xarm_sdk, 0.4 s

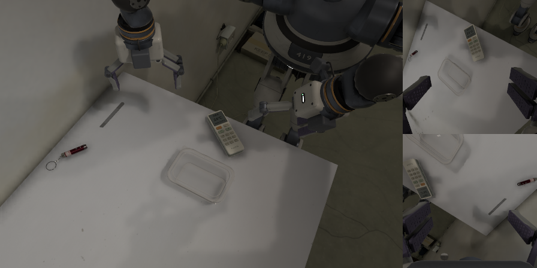R 456 -273 218, 0 -1 -100, 60 -80 1, 120. L 407 13 210, 0 -50 -87, -50 75 -43, 120. Camera 805 33 743, -48 -23 -85, -47 88 2
right.set_servo_cartesian([456.0, -273.0, 218.0, 179.7, 0.5, 36.9])
right.set_gripper_position(850)
left.set_servo_cartesian([407.1, 13.1, 209.7, -153.5, -14.5, -153.5])
left.set_gripper_position(850)

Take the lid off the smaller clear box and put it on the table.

right.set_servo_cartesian([480.9, -208.8, 181.9, 179.9, -0.1, 57.7])
left.set_servo_cartesian([444.0, 3.9, 157.6, -143.4, -32.2, -144.2])
